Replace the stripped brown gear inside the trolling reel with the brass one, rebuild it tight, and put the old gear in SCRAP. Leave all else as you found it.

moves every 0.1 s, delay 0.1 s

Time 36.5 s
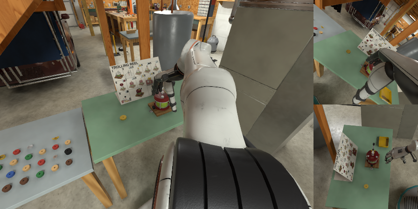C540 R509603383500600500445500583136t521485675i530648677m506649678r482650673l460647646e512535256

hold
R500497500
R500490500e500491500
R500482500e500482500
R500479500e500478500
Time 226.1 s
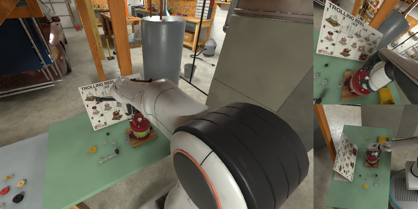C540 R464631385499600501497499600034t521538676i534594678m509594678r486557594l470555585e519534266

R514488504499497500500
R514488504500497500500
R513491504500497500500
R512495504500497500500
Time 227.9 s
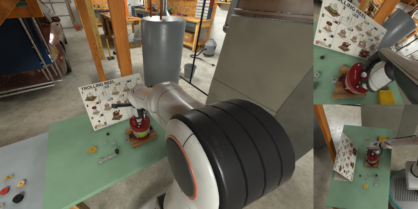C540 R474642388499600500489500599034t521538676i534594678m509594678r486557594l470555585e517534268

R501500500t500504500i500496500m500495500
Rt500504500i500496500m500495500
Ri500496500m500495500
Rt500504500i500496500m500495500
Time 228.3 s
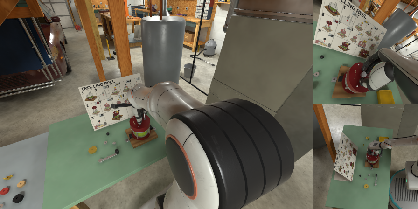C540 R474642388500600500489500599024t522543676i534589678m509587678r486557594l470555585e517534268

Rt500504500i500496500m501500500
Rt500504500i500496500m500501500
Rt499504500i500499500
Rt500503499i499499499m499497499r500500499
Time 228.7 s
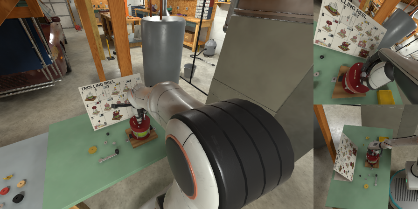C540 R474642388500600500489500599017t522547677i534585678m509586678r486557594l470555585e517534268

Rt500510497i499495498m500494498r500500496l501501497
Rt501516494i498491497m500491496l501501496
Rt502517494r500500496
Ri498491498m499492497r500500496l501501496
R500500500r500500496
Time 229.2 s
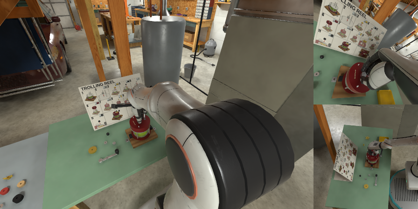C540 R474643388500600500489500599014t522549676i533584677m509584677r486557590l470556581e517534268

Rr500501496l500501497
R500501500t502517495i499492497r500501496l500501497
hold
Rr499501496l500501497
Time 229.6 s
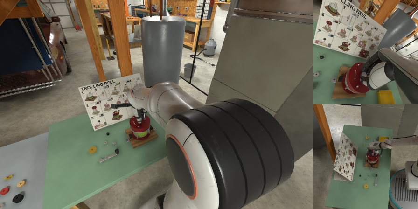C540 R474643389500600501489499599013t521548676i533583678m508583677r486558585l470558577e517534268

hold
R500496500r500501497l500501497
R500488500r500502498
R500477500
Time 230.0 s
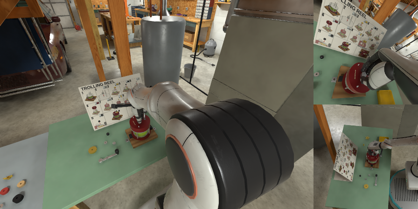C540 R474642388500600500489500599013t522548676i534583678m508583677r486559581l469559573e517534268

R500470500
R501467500
R501466500
R500466500
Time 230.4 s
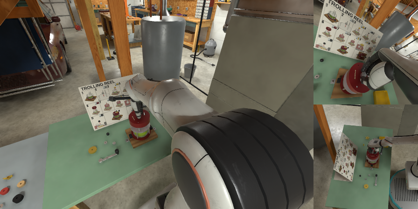C540 R474630389500600501489499599013t522548676i534583678m508583677r486560580l469559572e519534263

R500466502
R505472512
R511482529
R516495542499499500500
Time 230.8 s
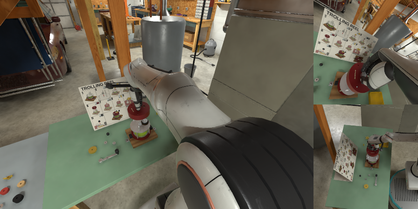C540 R475616391500600501489499599013t522548676i534583678m508583677r486560580l469559572e519535262

R517506546500496500500
R518515546501492500500
R517523543501489501500
R517527542502487501500
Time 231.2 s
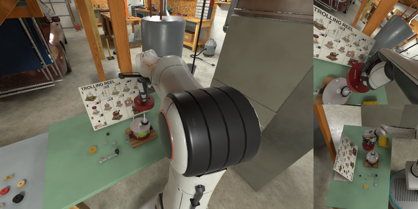C540 R482618410501600499482501598013t522548676i534583678m508583677r486560580l469559572e514534278

R517528541502487500500
R517528541502488500500
R516529541502488501500
R517529542502489501500
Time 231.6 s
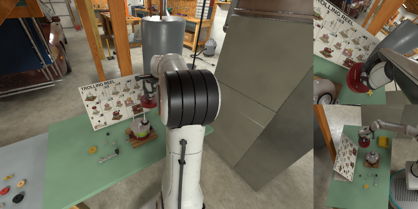C540 R489631428501600499463501593013t522548676i534583678m508583677r486560580l469559572e513538299

R516527541502490501500
R516528541501491501500
R516528540501493500500
R516528540502493500500
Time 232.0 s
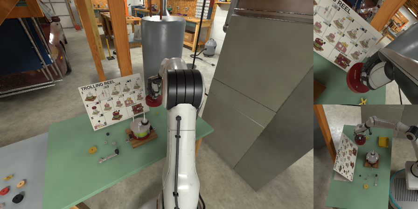C540 R496644446501600499448502586013t522548676i534583678m508583677r486560580l469559572e516549322

R516527540502493501500
R514529536502494501500
R511530529502496501500
R507526519502498500500
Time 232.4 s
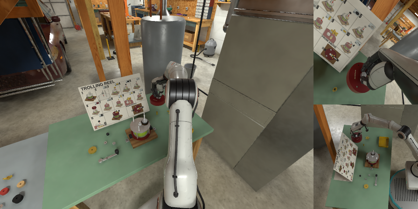C540 R503657463501600499439502580013t522548676i534583678m508583677r486560580l469559572e520567340

R503521508
R500514501
R500508499
R500504499501500500500
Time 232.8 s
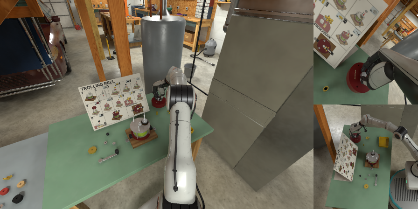C540 R505667468501600499438501578013t522548676i534583678m508583677r486560580l469559572e521575346

hold
R499500498
hold
hold
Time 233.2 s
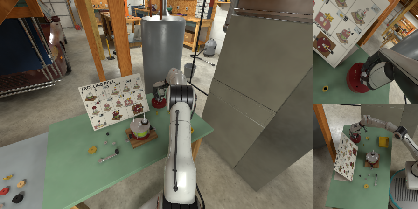C540 R505668469500600500438500578013t522548676i534583678m508583677r486560580l469559572e521575346

R500501499t501508498i499496499m500496499
Rt501500500i500499500m500499500
Rt500499500i500501500m500501500
Rt500499500i500502500m500502500
R500501498t500498500i500503500m500503500
R500500498t500497500i500503500m500503500
R500496499t500491500i500509500m500509500r500500504l501498504
R500491499t500490500i500510500r500498505l500498504
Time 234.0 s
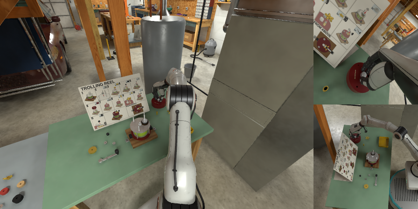C540 R505668469500600500438500578019t522546676i534586678m508586678r486560580l469559572e521575346

R500487499t500494500i500506500r500496506l501497508
R500487498t500500501i500501500r500498507l500499505
R500491499r500499506l500500504
Rr500501505l501500502
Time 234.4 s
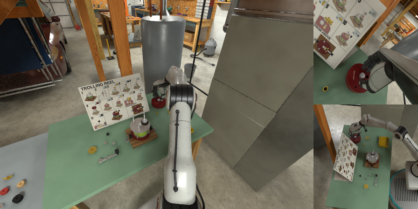C540 R505664469501600500438500578036t522537676i534595678m508594678r486557588l469556580e521574345

Rr500500503l501500502
Rr500500503l501500502
Rl500500502
Rl500499502
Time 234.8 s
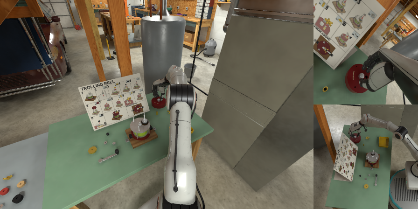C540 R505663469501600500438500578034t522539677i534594678m508594678r486557594l470556583e521574345

R499498498
hold
R499498498
hold
hold
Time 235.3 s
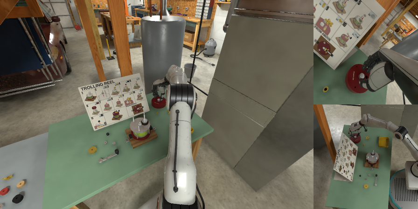C540 R504663468501600500438500578034t522539677i534594678m508594678r486557594l469555585e521573345

hold
Rt500498500i500503501m500499500
Rt499487502i498516504m499488492
Rt499468502i496534503m499470466
Rt500457500i492542499m500470444
Rt501464497i493533495m502484445
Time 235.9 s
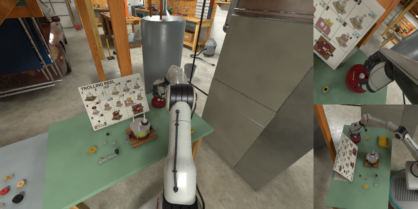C540 R504663468501600500438500578050t521523679i532614682m507577664r486557594l469555585e521573345

Rt501477496i493518495m501498466
hold
Ri497507498m500501496
hold
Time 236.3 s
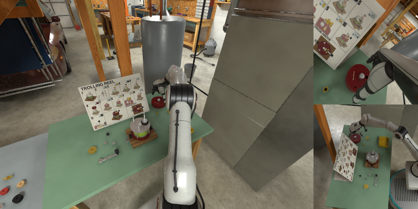C540 R504663468501600500438500578096t522486676i523644678m509561607r486557594l469555585e521573345

R499496495t499506501i499494501m500500499
R497491489t500512502i500486502
R495487483t500515501i500483501
R494484480t500512500i500488500
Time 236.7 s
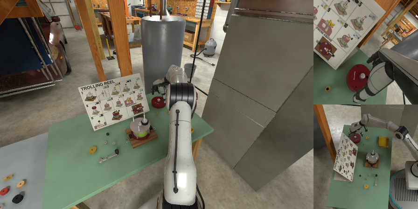C540 R504662466500600500438500578088t521491677i521639678m509562606r486557594l469555585e521571343

R494483478t500509500i500490500
R493483478t500511500i500488500
R493484479t500511500i500488500
R493484478t500510500i500489496
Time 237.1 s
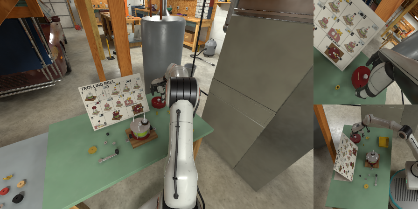C540 R501655458500600501438500578064t522506677i521622678m509562605r486557594l469555585e519561335

R494483478499499500500t500509499i500488486
R495483479t500509495i502488479
R494483478499499500500t500509490i502491484
R494483478499498500500t501510483i501497493
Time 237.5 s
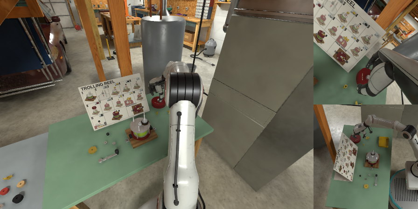C540 R498648449500600501437500578041t522520675i522603663m509562605r486557594l469555585e518553326

R494484479499498500500t500505490i500499499
R494484479499498500500t500505489
R494484478500497500500t499502499i500499500
R494483478500497500500t500504500i501495499m500500498r500500498l501500498
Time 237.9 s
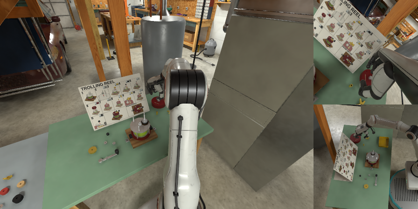C540 R496641440500600501436500576029t522530660i523600656m509562605r486557594l469555585e517547318

R493483478499497501500t501502497i500500501m501500500r499500500l501500500
R493484478499497501500t501503497i500497499m500500499r500500499l501500499
R494485479499497500500t501500496i500503500m500500501r500500501l500500501
R494486477499496500500i500502500
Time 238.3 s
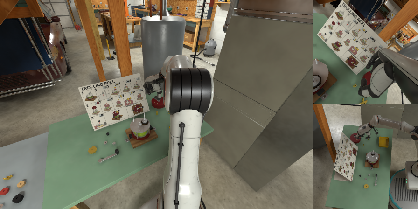C540 R493634431500600502432499574024t523534656i524598656m509562605r486557593l470555584e516542309

R494488476499496500500t500499499
R493491476499496500500
R493494475499495501500
R493497474500495501500
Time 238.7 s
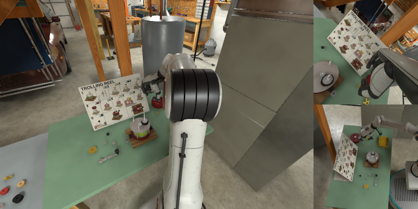C540 R490629421500600501428499570026t523533655i524600656m509562605r486557594l470555585e516539300

R493499474500495500500
R492499473499495500500
R492499474499495501500
R492499474499495501500
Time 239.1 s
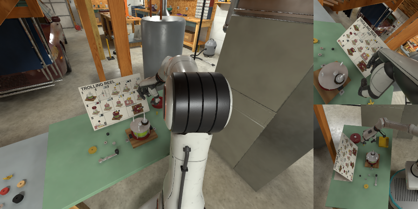C540 R486629410499600502423498564026t523533655i524600656m509562605r486557594l470555585e515536291

R493500475499495500500
R493501476499495500500
R494505478499496501500
R496511483499497501500
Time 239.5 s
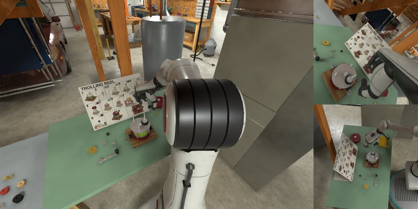C540 R483629398499600502418498558026t523533655i524600656m509562605r486557594l470555585e515535283

R497519489
R499527495500499500500
R500533498
R500533500
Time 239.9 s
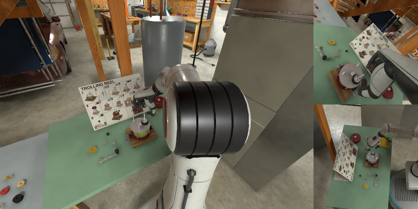C540 R481637393498600502417498555026t523533655i524600656m509562605r486557594l470555585e515534282

R500529500
R501523499
R501516499
R500510499
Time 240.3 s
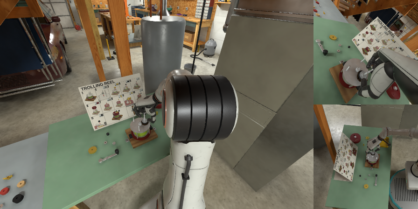C540 R482650393498600501416498555026t523533655i524600656m509562605r486557594l470555585e515535288

R500506499
hold
hold
hold
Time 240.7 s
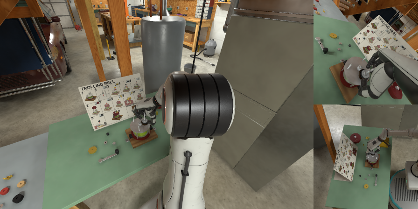C540 R481653393498600502417498555026t523533655i524600656m509562605r486557594l470555585e515536290

R501500500t501507500i500495500
R501500501
Ri501495500
Ri500495500
R500500499t500496500i501495500
